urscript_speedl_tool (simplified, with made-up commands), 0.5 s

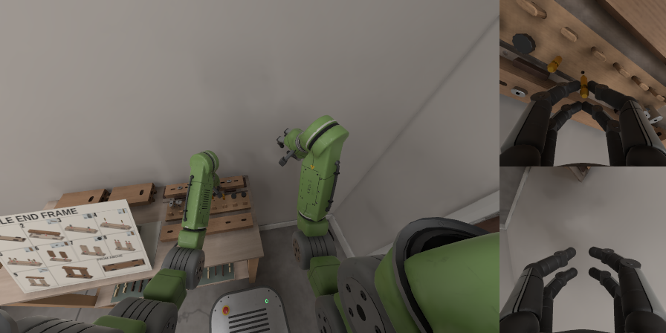R 145 410 461, -6 71 70, -72 -52 46, 18, tips 18 -17 146, 18 17 146, -18 17 147, -18 -17 147. L -184 659 416, -13 98 16, -76 1 -65, 7, tips 18 13 147, 18 -10 146, -18 -7 146, -18 5 146. Base. Camera 1586, 0 75 66, 100 0 0

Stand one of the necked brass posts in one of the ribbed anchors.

right: speedl(in_tool([0.000, 0.001, 0.001, 0.00, 0.00, 0.00]), a=5)
right: rq_move(218)
right: set_thumb([0.000, 0.000, 0.000])
right: set_index([0.000, 0.000, 0.000])
right: set_middle([0.000, 0.000, 0.000])
right: set_ring([0.000, 0.000, 0.000])
left: speedl(in_tool([-0.198, 0.088, -0.033, -0.21, -0.08, -0.92]), a=5)
left: rq_move(255)
left: set_thumb([0.000, 0.000, 0.000])
left: set_index([0.000, 0.003, -0.001])
left: set_middle([0.000, 0.000, 0.000])
left: set_ring([0.000, 0.000, 0.000])
set_base([0.000, 0.000, 0.000])
